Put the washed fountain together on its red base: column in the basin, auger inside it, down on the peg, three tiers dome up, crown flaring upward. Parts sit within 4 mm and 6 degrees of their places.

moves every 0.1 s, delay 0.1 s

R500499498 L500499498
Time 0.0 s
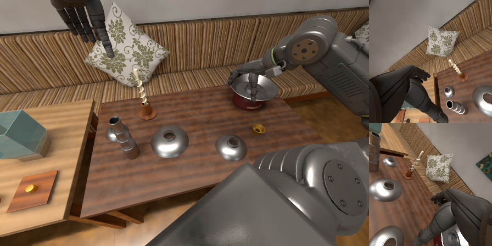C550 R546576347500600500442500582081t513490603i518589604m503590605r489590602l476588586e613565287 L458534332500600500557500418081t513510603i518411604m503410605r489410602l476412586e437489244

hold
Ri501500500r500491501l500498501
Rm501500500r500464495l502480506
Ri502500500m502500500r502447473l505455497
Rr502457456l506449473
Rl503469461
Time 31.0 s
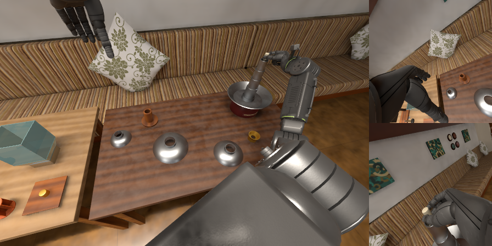C550 R596578417435533569572496570011t514531605i518555605m502553602r492534555l482533550e581598308 L457529329500600500558500419081t513510603i518411604m503410605r489410602l476412586e437484241

hold
R499499499t500513496i500494499m501494498
R499498499t500505499i500498500m500498500
Rt500499500i500501500m500501500
R500498499t500499500
Rt499498500i500502500m500502500
Ri500502500m500503500
Rt499494499i500506500m500506501
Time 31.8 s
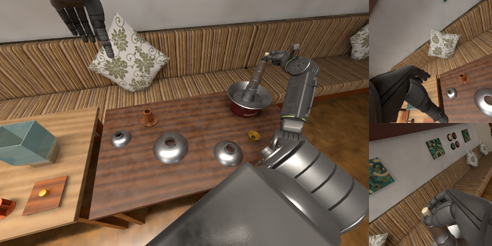C550 R596578417435533569572497570015t515528606i519557605m503555603r492534555l482533550e581598308 L457530329500600500558500419081t513510603i518411604m503410605r489410602l476412586e437484241

Rt499487499i500509500m501511502
Rt499489499i501506500m502509502
Ri501502500m502505501
R500498497t499497500
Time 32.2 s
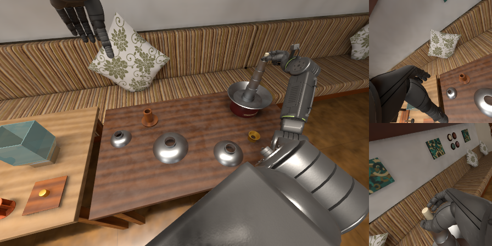C550 R596578417435533569572497570036t513517605i519565605m504566605r492534555l482533550e581598308 L457529329500600500558500419081t513510603i518411604m503410605r489410602l476412586e437484241

R506495492t500493500i500505500m501506501
R513492484t500488500i500511500m501512501
R523487473t500484500i500516500m501516500
R529484465t500486500i500513500m500513500
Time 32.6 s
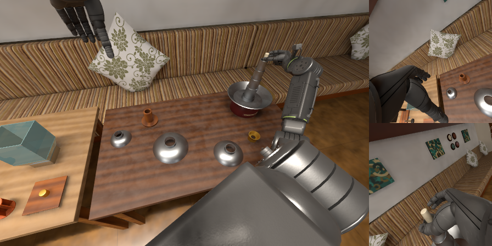C550 R597577415435533569572497570048t513510605i520570605m505572606r492534555l482533550e582598307 L457530329500600500558499419081t513510603i518411604m503410605r489410602l476412586e437484241

R524486462500497499500m500506500
R513490462499493498500m500501500
R492500464497487497500
R474508466496483495500
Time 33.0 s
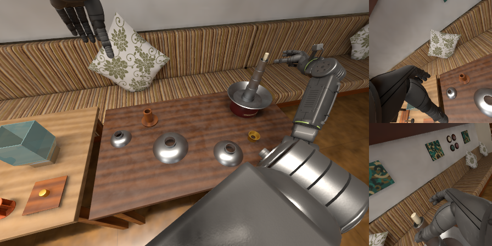C550 R605573403433534566569496573074t513496605i520583605m505583606r492534555l482533550e586600301 L457529329500600500558500419081t513510603i518411604m503410605r489410602l476412586e437484241

R458515470495479494500m500499500e507508477
R450519473495477493500e511505474
R444522476495476493500e516500473
R442523478495476493500e511500478
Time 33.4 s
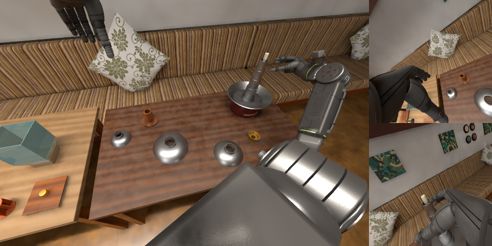C550 R594577394424541550553496585074t513496605i520583605m505583606r492534555l482533550e588602295 L457530329500600499558499419081t513510603i518411604m503410605r489410602l476412586e437484241

R440524480496476493500e507500485
R438525481497475492500e508497488
R437526482497475492500e507496492
R437527483498476492500e504497498
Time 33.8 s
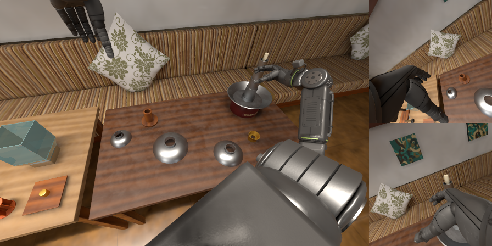C550 R574586387417550526528497596074t513496605i520583605m505582606r492534555l482533550e591602288 L457530330500600500558500419081t513510603i518411604m503410605r489410602l476412586e437484241

R437527483498476492500
R437528484499476492500
R436528484500476492500
R437529484500476492500
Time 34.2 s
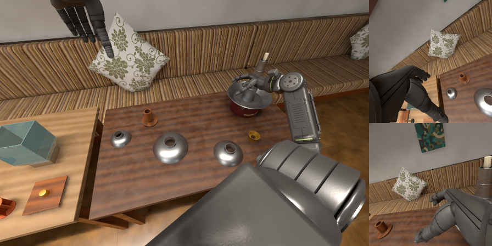C550 R551596380420559499498498600074t513496605i520583605m505582606r492534555l482533550e591602289 L457529329500600500558500419081t513510603i518411604m503410605r489410602l476412586e437484241

R437530483501476491500
R438531482501476491500
R438533482502476492500
R439534481503476492500
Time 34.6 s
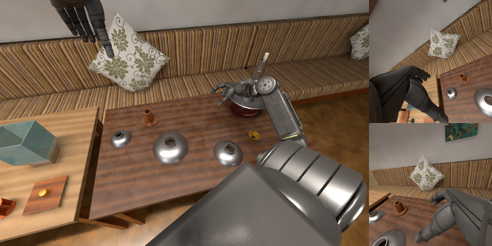C550 R533606375428566481474498596074t513496605i520583605m505582606r492534555l482533550e589602292 L457529329500600500558500419081t513510603i518411604m503410605r489410602l476412586e437484241

R440535480503477492500
R441536479504477492500
R442537477504477493500
R443539476505478493500
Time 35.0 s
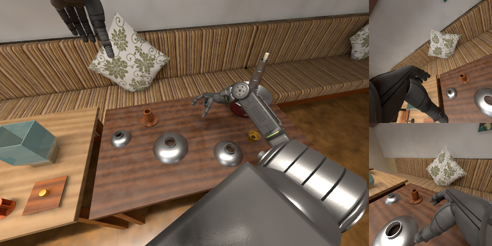C550 R511619367443574464446499584074t513496605i520583605m505582606r492534555l482533550e582604300 L457529329500600500558500419081t513510603i518411604m503410605r489410602l476412586e437484241

R445540475505480494500
R448541475505482495500
R457538476504486496500
R467533479503490497500
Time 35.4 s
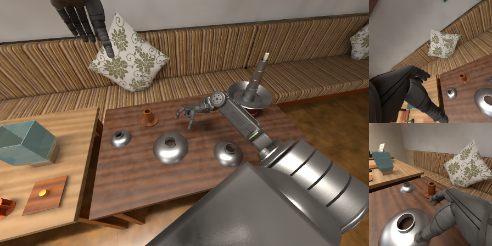C550 R496631360456579457430500571074t513496605i520583605m505582606r492534555l482533550e575607303 L457529329500600500558500419081t513510603i518411604m503410605r489410602l476412586e437484241

R478524484
R487516489
R493508493500499500500
hold
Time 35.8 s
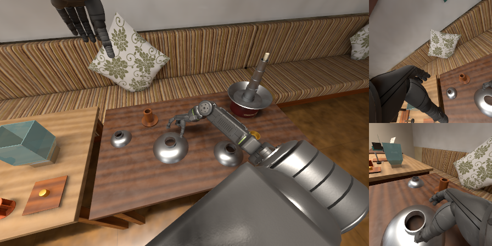C550 R487641355462581455424500565074t513496605i520583605m505582606r492534555l482533550e570611302 L458529329500600500558500419081t513510603i518411604m503410605r489410602l476412586e438484241

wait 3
R500499499
hold
R500499500
hold
hold
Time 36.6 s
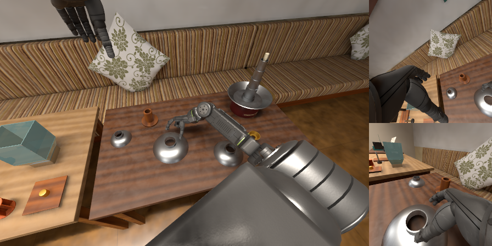C550 R487642354462581455423500564074t513496605i520583605m505582606r492534555l482533550e569611302 L458529329500600500558500419081t513510603i518411604m503410605r489410602l476412586e437484241

hold
R497505495
R494512491
R490519486
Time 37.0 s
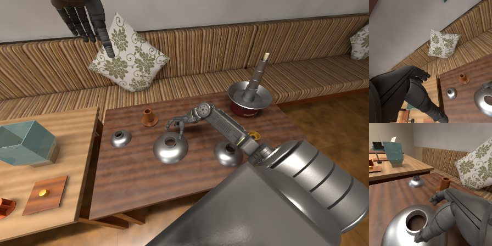C550 R486643354462581455423500564074t513496605i520583605m505582606r492534555l482533550e569611302 L458529329500600500558500419081t513510603i518411604m503410605r489410602l476412586e437484241

R488523485
R489521486
R492516489
R496509493
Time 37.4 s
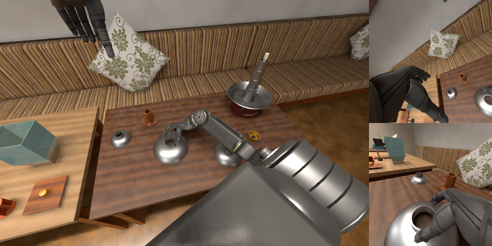C550 R483650349462581455423500564074t513496605i520583605m505582606r492534555l482533550e567614299 L458529329500600500558500419081t513510603i518411604m503410605r489410602l476412586e437484241

hold
R499501498
hold
hold
hold
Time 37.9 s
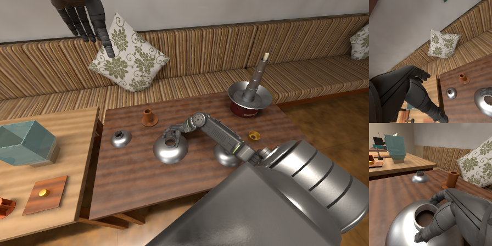C550 R482652348462581455423500564074t513496605i520583605m505582606r492534555l482533550e566614298 L458529329500600500558500419081t513510603i518411604m503410605r489410602l476412586e437484241

Rt500504500i500495500m500496500
R500500498
Ri500496500m500496500
Rt500503500i500496500m500495500
Rt500503500i500496500m500495500
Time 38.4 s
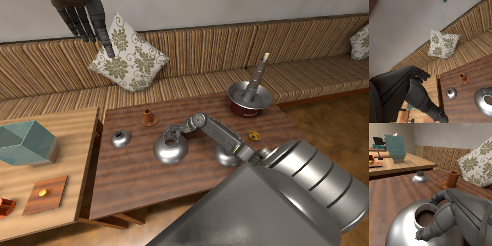C550 R482652348462581455423500564065t513500605i520578605m505578606r492534555l482533550e566615298 L458529329500600500558500419081t513510603i518411604m503410605r489410602l476412586e437484241

Ri500496500m500495500
Rt500503500i500496500m500495500
Ri500496500m500500499
Rt500499500i501500500m500499500
Rt500508500i500497500m500496499r500500499l500500499
Rt500517500i500493500m500491499r500500497l500500498
Rt501522499i499490500m500490499
R499499499m500490499l501500498
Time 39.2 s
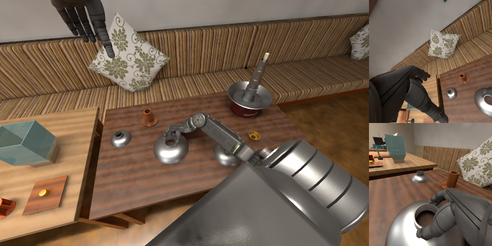C550 R482652348462581455423500564055t513504605i520572605m505572605r492534553l482533549e566615298 L458529329500600500558500419081t513510603i518411604m503410605r489410602l476412586e437484241

R499498499t501521498i499489499m500488498r500500498l501501498
R500493499r500500498
R501485499r500500498l500500498
R508474501500502500500i499490499m500489498r500500498l500500498
R515465504500504500500
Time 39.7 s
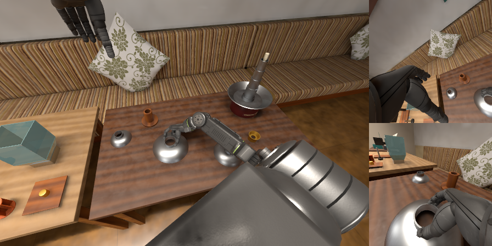C550 R482651348462581455423500564055t513504605i520571605m505572605r492534551l482534546e566614298 L458529329500600500558499419081t513510603i518411604m503410605r489410602l476412586e438484241

R526456508500507500500r500501498l500500498
R535450510500510500500
R541447513500512500500e531483497
R543447515500513500500
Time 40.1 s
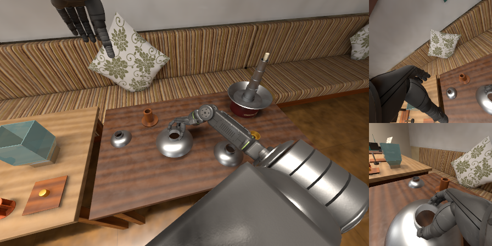C550 R489638351459581458428500570055t513504605i520571605m505572605r492534549l482534544e574610299 L458529329500600500558499419081t513510603i518411604m503410605r489410602l476412586e438484241

R544447516500513500500r500501499l500501499
R544447518500514500500
R544448520500514500500
R544448521500515500500e529470504
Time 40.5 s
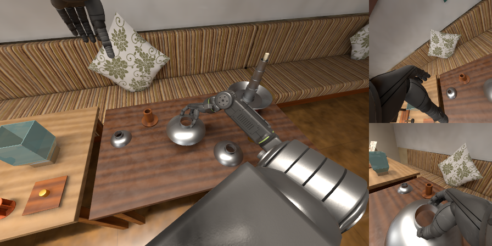C550 R506618358452581466442500581055t513504605i520571605m505572605r492535548l482535543e586602297 L457530329500600500558499419081t513510603i518411604m503410605r489410602l476412586e437484241

R542448523500515500500e527468506
R541447525500515500500e526464509
R538447527500515500500e522463511
R535447530500515500500e518463514
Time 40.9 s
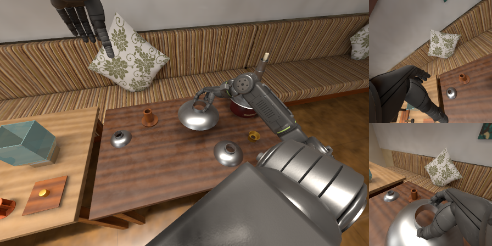C550 R520601366447581475457500590055t513504605i520571605m505572605r492536548l482535543e595591300 L457530329500600500558500419081t513510603i518411604m503410605r489410602l476412586e437484241

R532447532501515499500t503522498r499501499e516458516
R530447534501516499500e512458518
R528447536501516500500e508459519
R527448538500517500500
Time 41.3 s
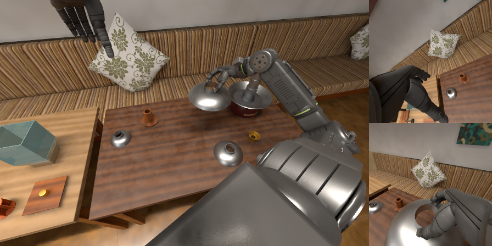C550 R531584378444582485474500597055t514504605i520572605m505572605r491536547l482535543e599577305 L457530329500600500558500419081t513510603i518411604m503410605r489410602l476412586e437484241

R527449540500518500500
R528451541500519500500
R531454541501521499500
R534458539501522499500
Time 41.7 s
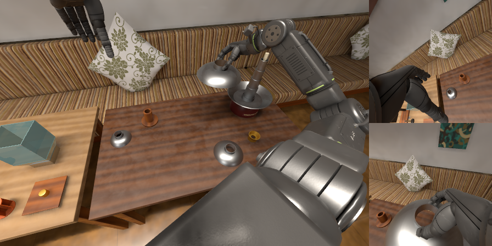C550 R540567393442581496494501600055t514504605i520572605m505572605r491536547l482535543e599563312 L457529329500600500558500419081t513510603i518411604m503410605r489410602l476412586e437484241

R540465535501524499500
R545473529501524499500t500521498
R552482522501525500500
R557489517501525500500
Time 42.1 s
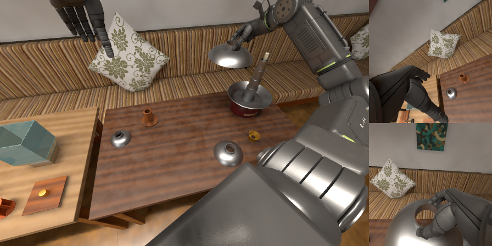C550 R553556405444582511521500598055t514504605i520572605m505572605r491536547l482535543e599555314 L457529329500600500558500419081t513510603i518411604m503410605r489410602l476412586e437484241

R562497514500524499500
R565502512500522499500
R567506512500519499500
R565508514500516499500
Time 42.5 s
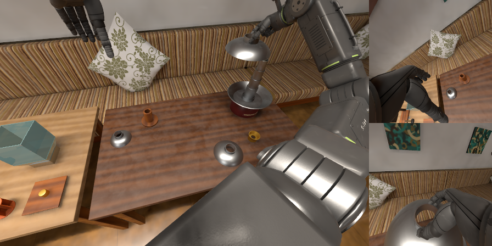C550 R574555411448582526546500589055t513504605i520572605m505572605r491536547l482535543e599557313 L457529329500600500558500419081t513510603i518411604m503410605r489410602l476412586e437484241

R557508514500511499500
R545507514500507499500
R531505511500504499500
R520504507
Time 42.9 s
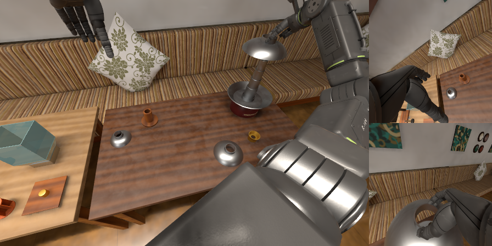C550 R592557417452582532556501583055t513504605i520572605m505572605r491536547l482535543e599553314 L457529329500600500558500419081t513510603i518411604m503410605r489410602l476412586e437484241

R511502503
hold
hold
Rt503521498
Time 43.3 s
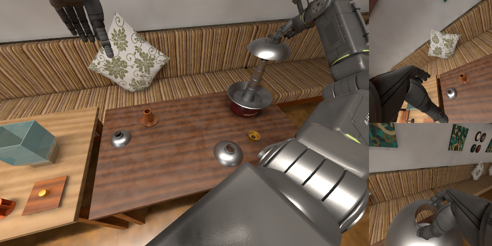C550 R596558419453582532557500582055t513504605i520572605m505572605r491536547l482535543e598551315 L457529329500600500558500419081t513510603i518411604m503410605r489410602l476412586e437484241

hold
hold
hold
hold
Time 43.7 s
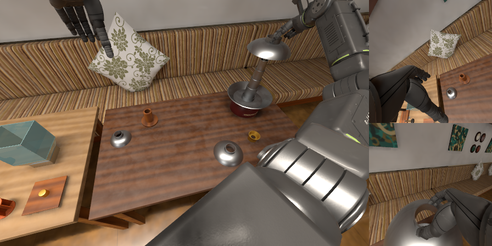C550 R596558419453582532557500582055t514504605i520572605m505572605r491536547l482535543e598551315 L457529329500600500558500419081t513510603i518411604m503410605r489410602l476412586e437484241

R499498496
R499498495
hold
Rt500521498
hold
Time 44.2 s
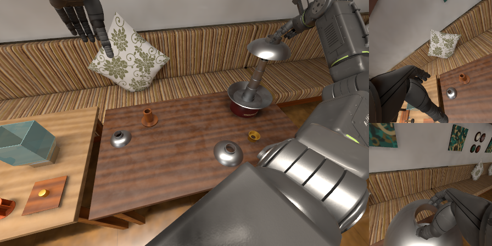C550 R596558418453582533557500582055t514504605i520572605m505572605r491536547l482535543e598552314 L457529329500600500558500419081t513510603i518411604m503410605r489410602l476412586e437484241

hold
R499507497500500499500
R499518497500500498500
R499533497
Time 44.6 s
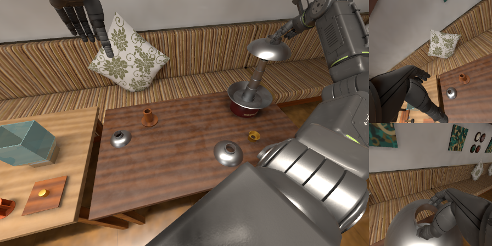C550 R596560418453582532557500582054t513504605i520572605m505572605r491536547l482535543e599554314 L457529329500600500558500419081t513510603i518411604m503410605r489410602l476412586e437484241

R499543498
R499550498e501528492
R499552498e501525492
R500552497
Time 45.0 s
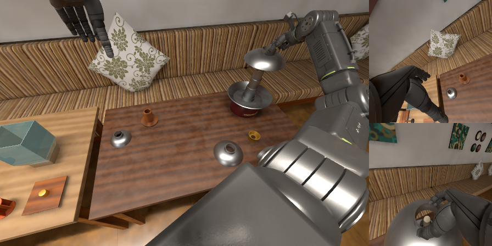C550 R596575418454583532557499582054t513504605i520572605m505572605r491536547l482535543e599564312 L457529329500600500558500419081t513510603i518411604m503410605r489410602l476412586e437484241

R500551497
R500549497
R500544498
R500534498
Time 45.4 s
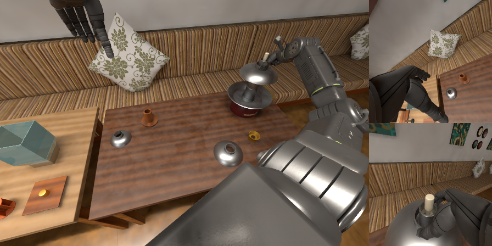C550 R596590418454583532557499582054t513504605i520572605m505572605r491536547l482535543e599570310 L457529329500600500558500419081t513510603i518411604m503410605r489410602l476412586e437484241

R499525497
R499517497
R499512497
R500506498
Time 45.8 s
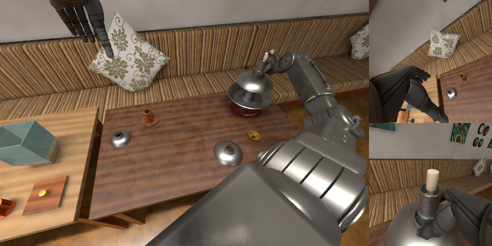C550 R596601418454583532557499582054t513504605i520571605m505572605r491536547l482535543e598574309 L457529329500600500558500419081t513510603i518411604m503410605r489410602l476412586e437484241

hold
hold
hold
hold
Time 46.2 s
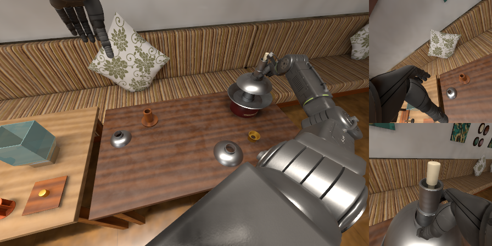C550 R596603418454583532557499582054t513504605i520571605m505572605r491536547l482535543e597575309 L457529329500600500558500419081t513510603i518411604m503410605r489410602l476412586e437484241

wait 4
R500508499
R500518499
R500526499
R499526498
R500521498
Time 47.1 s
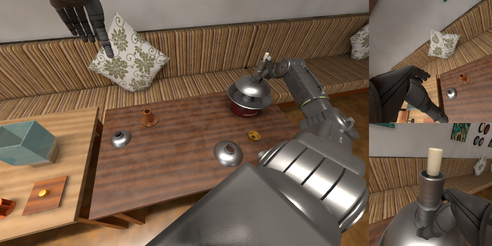C550 R596610419454583532557499582054t513504605i520571605m505572605r491536547l482535543e596578309 L457529329500600500558500419081t513510603i518411604m503410605r489410602l476412586e437484241

R499514498t502521498
R500507498
Re500498501
hold
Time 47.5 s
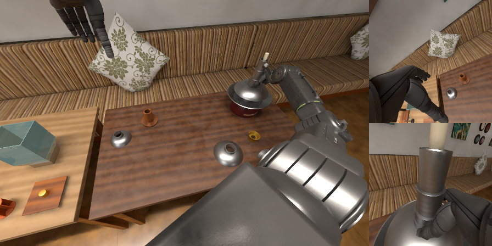C550 R596615418454583532557499582054t513504605i520571605m505572605r491536547l482535543e595580309 L457529329500600500558500419081t513510603i518411604m503410605r489410602l476412586e437484241

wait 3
R499498498t501511500i499495500m500494499
Rt499500500i500499500m500499500
R499497498t500499500i500501500m500501500
Rt500499500i500502500m500502500
